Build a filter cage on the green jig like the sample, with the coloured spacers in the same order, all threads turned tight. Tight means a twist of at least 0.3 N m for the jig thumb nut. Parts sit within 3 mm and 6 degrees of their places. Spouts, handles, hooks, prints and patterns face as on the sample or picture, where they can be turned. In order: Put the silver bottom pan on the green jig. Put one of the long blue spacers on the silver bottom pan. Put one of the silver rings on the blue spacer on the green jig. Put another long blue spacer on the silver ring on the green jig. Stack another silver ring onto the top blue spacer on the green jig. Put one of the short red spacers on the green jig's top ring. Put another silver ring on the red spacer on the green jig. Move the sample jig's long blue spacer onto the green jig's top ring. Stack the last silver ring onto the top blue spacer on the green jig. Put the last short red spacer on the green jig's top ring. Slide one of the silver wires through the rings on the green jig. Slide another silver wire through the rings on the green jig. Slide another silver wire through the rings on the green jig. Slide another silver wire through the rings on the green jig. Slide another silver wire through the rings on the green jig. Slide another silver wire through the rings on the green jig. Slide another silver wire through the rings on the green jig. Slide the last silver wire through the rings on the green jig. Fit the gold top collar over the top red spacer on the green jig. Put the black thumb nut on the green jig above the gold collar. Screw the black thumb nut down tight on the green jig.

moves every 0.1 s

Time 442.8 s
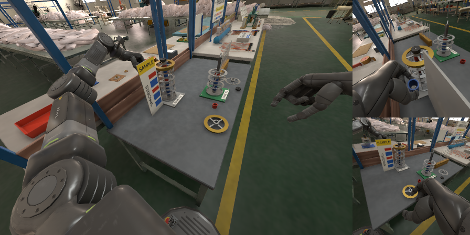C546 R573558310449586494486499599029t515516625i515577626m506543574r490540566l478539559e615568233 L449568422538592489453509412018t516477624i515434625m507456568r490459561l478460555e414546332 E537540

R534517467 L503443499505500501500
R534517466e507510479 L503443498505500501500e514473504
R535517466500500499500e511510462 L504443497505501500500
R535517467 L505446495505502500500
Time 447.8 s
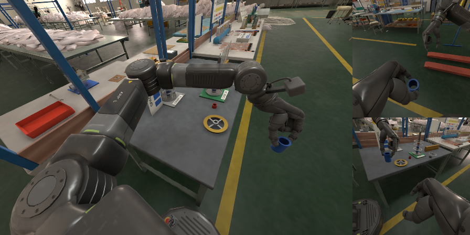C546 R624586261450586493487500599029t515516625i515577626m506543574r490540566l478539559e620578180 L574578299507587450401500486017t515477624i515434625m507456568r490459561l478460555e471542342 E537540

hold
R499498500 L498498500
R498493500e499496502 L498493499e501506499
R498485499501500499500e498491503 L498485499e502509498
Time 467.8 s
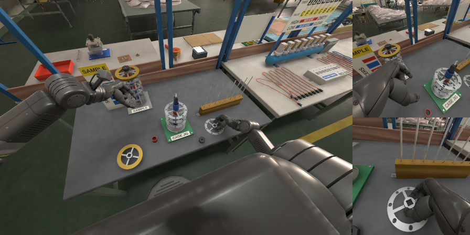C555 R566665353450587502505500600016t515524624i515567626m507543566r490540559l479539553e602611252 L454592340550587507513500401029t515483625i515423626m506456574r490460566l479461560e378569258 E479554

R498478501
R494470500501499500500t502512498i502487497m500501498r500501498l500501499
R488465499500497500500t502514497i502485496l500501499
R478461498500494500500t502516496i503484495r500501499
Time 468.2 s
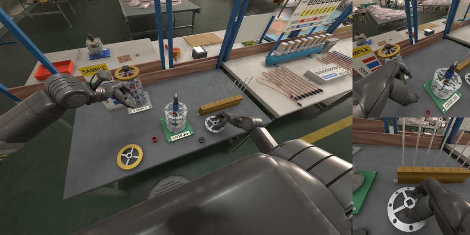C555 R564655353450587502503500600016t515524624i515566626m507544564r490541557l478540552e604610251 L454592340550587507513500401029t515483625i515423626m506456574r490460566l479461560e378569258 E479554

R469459497500491500500t502518495i503482494m500501499r499501499l500501499
R464458497500489500500t502520495i503480494
R463457498500488500500t502521494i503480493r500502499
R466453499500486500500e507492529
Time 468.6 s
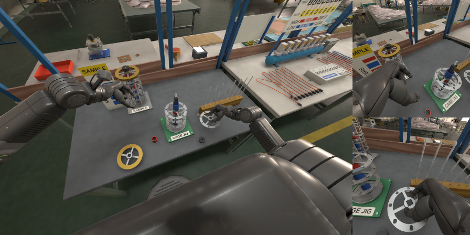C555 R551639352451587495490500599016t515524624i515566625m507545563r490542556l478541551e607607258 L454592340550587507513500401029t515483625i515423626m506456574r490460566l479461560e378569258 E479554

R470450499500484500500r500501500
R474447501500483500500
R476446501500483500500
R476447501500482501500
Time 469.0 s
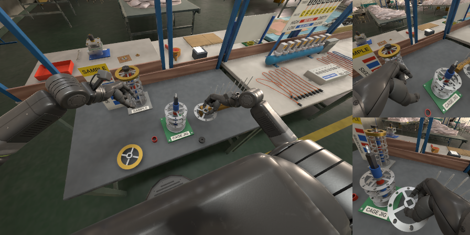C555 R540620351453587485468500595016t515524624i515566625m507545563r490543556l478541551e611601273 L454592340550587507513500401029t515483625i515423626m506456574r490460566l479461560e378569257 E479554

R474447501500481501500
R471449501500481500500
R469451500500481500500
R467452500500480500500e481484551
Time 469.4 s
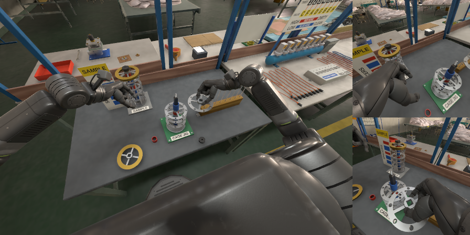C555 R530601351459587473445500584016t515524624i515566625m507545563r490543556l478541551e611592291 L454592340550587507513500401029t515483625i515423626m506456574r490460566l479461560e378569257 E479554

R467452500500480501500e473488551
R466457500500480501500
R465464501500480500500
R464478503500481500500
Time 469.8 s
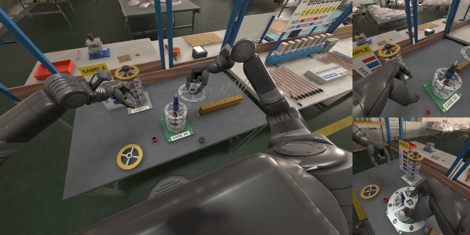C555 R517585351468587462424501566016t515524624i515566625m507545563r490543556l478541551e599587311 L454592340550587506513500401029t515483625i515423626m506456574r490460566l479461560e378569257 E479554

R463494506500482500500
R465508507500484501500
R469514507501486501500
R478514505501490501500
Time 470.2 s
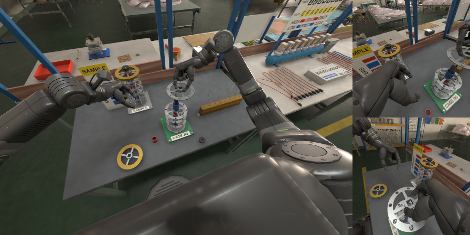C555 R504586354477586455412500547016t515524624i515566625m507545563r490543556l478541551e584588320 L454592340550587506513500401029t515483625i515423626m506456574r490460566l479461560e379569257 E479554

R487510503501494500500
R494505501
hold
Rt503521495
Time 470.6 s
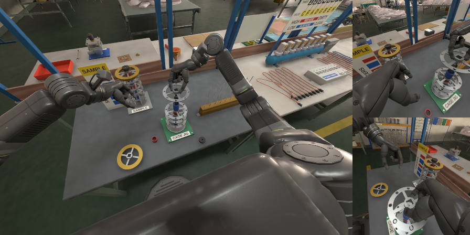C555 R501590355479587455409500542016t515524624i515566625m507545563r490543556l478541551e580589322 L454592340550587507513500401029t515483625i515423626m506456574r490460566l479461560e378569257 E479554

hold
hold
hold
hold
R501498498
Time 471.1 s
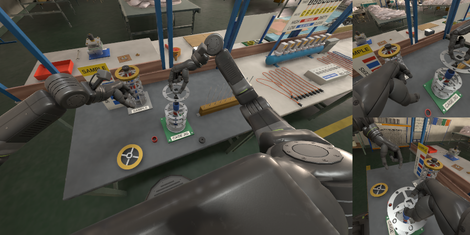C555 R501590355479587455409500542016t515524625i515566625m507545563r490543556l478541551e580589322 L454592340550587506513500401029t515483625i515423626m506456574r490460566l479461560e378569257 E479554

hold
hold
R500498498
hold
hold
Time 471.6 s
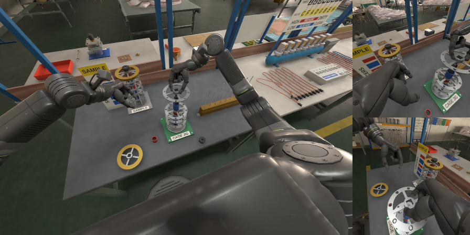C555 R501589355479587455409500542016t515524625i515566625m507545563r490543556l478541551e581589321 L454592340550587506513500401029t515483625i515423626m506456574r490460566l479461560e378569257 E479554

R500502498
R499506498500499500500
R499511498
R499514498
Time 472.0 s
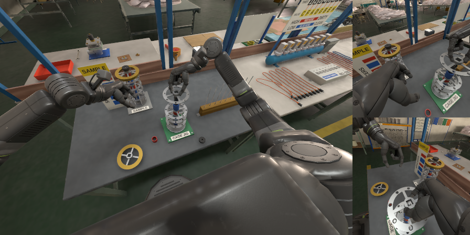C555 R501593354480587455409500541016t515524625i515566625m507545563r490543556l478541551e581590321 L454592340550587506513500401029t515483625i515423626m506456574r490460566l479461560e378569257 E479554

R500515498499500500500
R500515498
R500516499
R500519499
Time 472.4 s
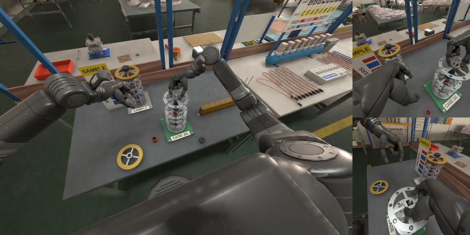C555 R501600354480586454409501541016t515524625i515566625m507545563r490543556l478541551e581593318 L454592340550587506513500401029t515483625i515423626m506456574r490460566l479461560e378569257 E479554

R500522499
R500524499
R500518499
R500510499
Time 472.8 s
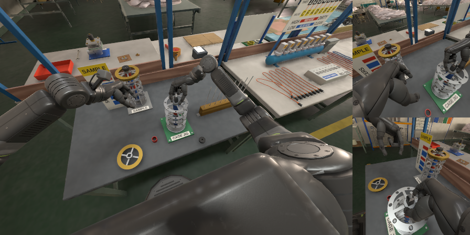C555 R501608354480586454409501541016t515524625i515566625m507545563r490543556l478541551e582596315 L454592340550587506513500401029t515483625i515423626m506456574r490460566l479461560e378569257 E479554

hold
hold
R500499499
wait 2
R500499498t501511498i502490498 L501504498500499500500t500505500i500496500
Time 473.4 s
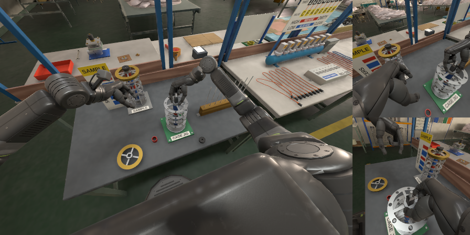C555 R501609354480586454409501541016t516524625i515566625m507545563r490543556l478541551e582596315 L454592340550587507513500401029t515483625i515423626m506456574r490460566l479461560e378569257 E479554

R500498498t499500500i500500501 L503511496500497500500
Rt500499500i500501500 L505523493500494500500
R500497499t500498500i500501500 L507533491500491500500
Rt500498500i500501499 L509543489500488500500
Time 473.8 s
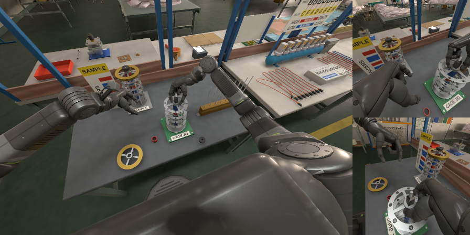C555 R501609354480586454409501541020t515522625i515569626m507545563r490543556l478541551e582596315 L456602338549587511522500402035t515488625i515419626m506456574r490460566l479461560e379574256 E479554

R500497499t500497500i500502500 L511550488500486500500
R500497499t500493500i500508500m500499504r500498503l500499503 L512552487500486500500e515535493
R500495500t500495500i500508500m500498507r500499503 L512553488500486500500e517535493
R502489504m500498508r500498507l501498506 L512552488500485500500e520536492
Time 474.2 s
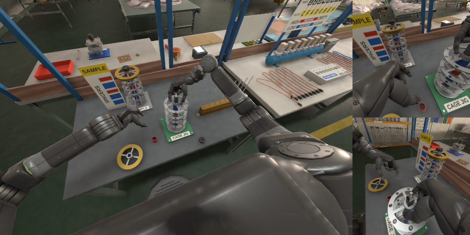C555 R501607354480586454409500541028t515517625i515576626m507543568r490542559l478540553e582596316 L460623334546587520540499408035t515488625i515419626m506456574r490460566l479461560e385588253 E479554

R505483509m500500507r500500504l501499504 L511553488500485500500e523538490
R511477517r500499503l500500502 L512553487501485501500e525537489
R517475523m500501503r500500502l500500502 L511552488501486501500
R525471525r500500502 L511547489500487500500
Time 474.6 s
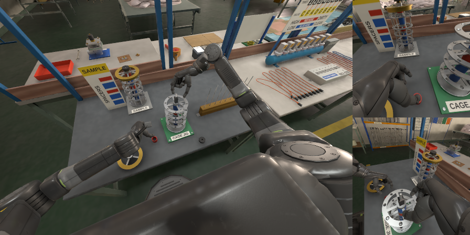C555 R506599362480586454409501541029t515516625i515577626m507544573r490541563l478540557e581591320 L465644330541587529557500418035t515488625i515419626m506456574r490460566l479461560e394602249 E479554

R532467524t500501500r500500502 L509541490500489500500
R537463521r500500502l501500502 L506529492500492500500
R541463518 L504518494500495501500e510509497
R543471516r500499501 L501508497
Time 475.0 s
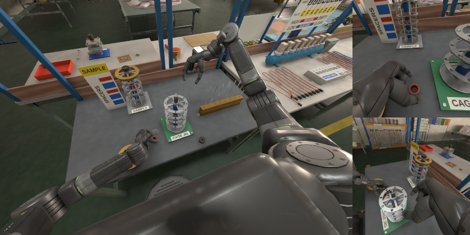C555 R521586371479586454409500541029t515517625i515577626m507544574r490541565l479539559e583582324 L467655327538587532565500424035t515488625i515419626m506456574r490460566l479461560e401610245 E479554

R545482516r500499501 L500502499500499500500
R542497515
R538506513
R528509509
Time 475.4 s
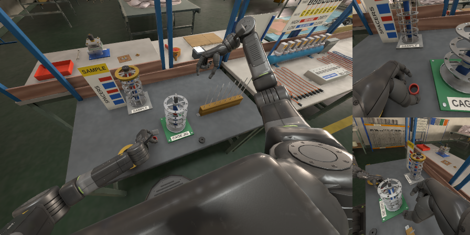C555 R535585376479586454409500541028t515517625i515577626m507544574r490540566l479539560e588577324 L467655327538587532566500425035t515488625i515419626m506456574r490460566l479461560e401610245 E479554

R518507506
R508503502
hold
hold
hold
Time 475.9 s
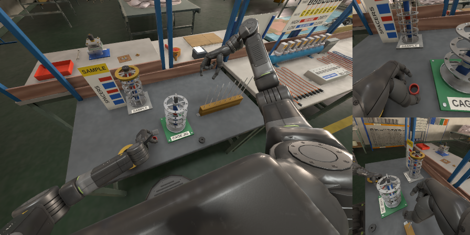C555 R540587378480586454409500541028t515517625i515577626m507544574r490540566l479539560e589576324 L467655327538587532566500425035t515488625i515419626m506456574r490460566l479461560e401610245 E479554

hold
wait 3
L500505498t500494500i500505500
L500510498
L500515498t500494500
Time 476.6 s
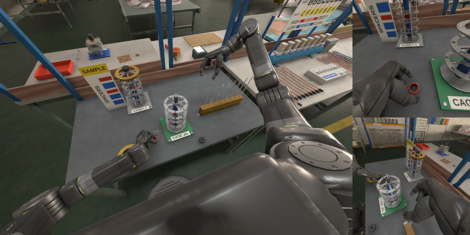C555 R540587378480586454409501541028t515517625i515577626m507544574r490540566l479539560e589576324 L467657327538587532566499425030t515484625i515422626m506456574r490460566l479461560e402611245 E479554

L499514500501500500500t500495500i500506500
L499513499t500496500i500506500
L499509499t500496500i500506500
L500506499t500496500i500507500
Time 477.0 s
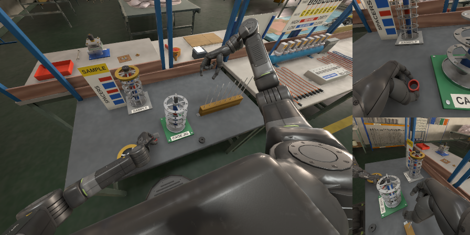C555 R540587378480586454409501541028t515517625i515577626m507544574r490540566l479539560e589576324 L467663327538587533566500424022t515479625i515428626m506456574r490460566l479461560e403612243 E479554

L500503499t500496500i500506500
Lt500495500i500507500
Lt500499499i500503499
Lt500496499i500506498m500500499r500500499l500499499
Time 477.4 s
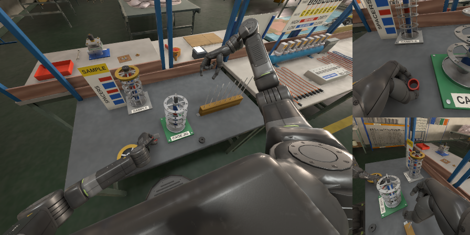C555 R540587378480586454409500541028t515517625i515577626m507544574r490540566l479539560e589576324 L467664327538587533566500425018t515477625i515433626m506456574r490460566l479461560e403613243 E479554

R499499499 Lm500500497r500500497l500500498
Lt500493499l500500497
Lt500494499m500500497r500500497l501500497
Lm500500497r500499498
hold
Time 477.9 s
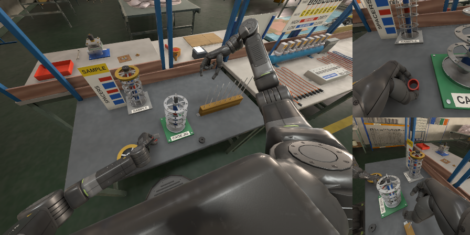C555 R540587378480586454409501541028t515517625i515577626m507544574r490540566l479539560e589576324 L467664327538587533566500425017t515477624i515433625m506456570r490460562l479461556e404613243 E479554

Lr500499498l500499499
L499497499
L500494499
L500488499e497496504
L500480499e495494506
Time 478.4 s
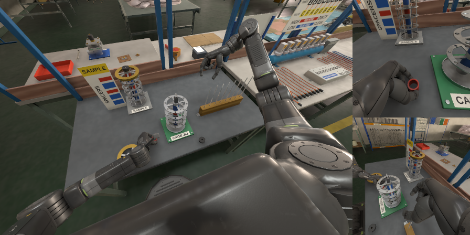C555 R540587378480586454409501541028t515517625i515577626m507544574r490540566l479539560e589576324 L467662327538587533566500425017t515477624i515433625m506456569r490459561l479460555e403612244 E479554

L501470500e494492508
L503462500500502500500e494491510
L507455501500505500500e494489514
L510450501500507500500e494487518
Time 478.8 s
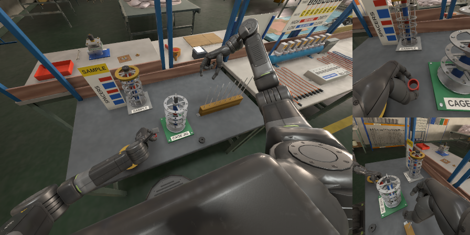C555 R540587378480586454409501541028t515517625i515577626m507544574r490540566l479539560e589576324 L468648327539587532564500423017t515477624i515433625m506456569r490459561l479460555e400609247 E479554

L512447503500509500500e495484522
L511447506500510500500e495481524
L507449513500511500500e494477525
L501452521500513500500e491473524
